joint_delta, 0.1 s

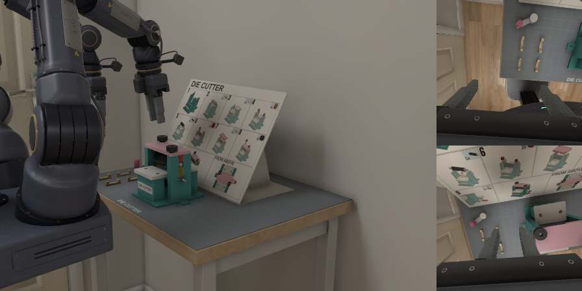R joints -74 51 -56 89 20 61 29, 445 39 184, 14 -3 -99, -19 -98 0, 35. L joints -23 6 -12 121 -21 59 17, 339 199 170, 0 -1 -100, -10 -99 1, 110. Torso joints 501. Base. Camera -351 -1029 422, 67 70 -23, 72 -69 1

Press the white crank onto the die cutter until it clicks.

R537483577510467429325500 B500500500
